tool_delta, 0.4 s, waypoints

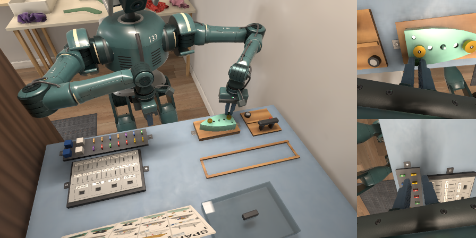R -113 592 527, -1 100 0, 35 1 -94, 23. L 223 668 641, 0 100 0, -99 0 10, 9. Base. Camera 743, 0 74 67, 100 0 0

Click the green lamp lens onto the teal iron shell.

L501500506500501500491 B500500500
